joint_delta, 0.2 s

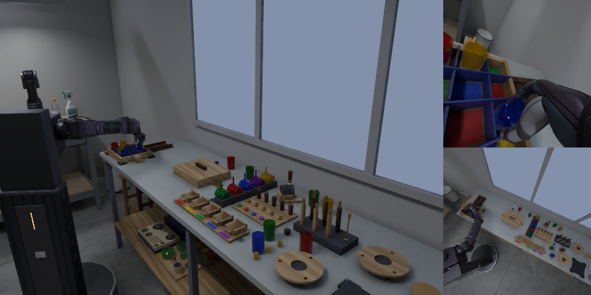R joints 77 42 -87 54 66 -47 33, 668 -327 71, 0 0 -100, 98 -19 0, 59, tips 13 4 104, 20 75 105, 5 75 105, -8 34 52, -18 33 46. Torso joints 640. Base. Camera -1484 -810 732, 95 -4 -31, -5 -100 -2

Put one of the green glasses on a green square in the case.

R500500500500500500500501t500500500i500501500m500500500r500499503l501500501
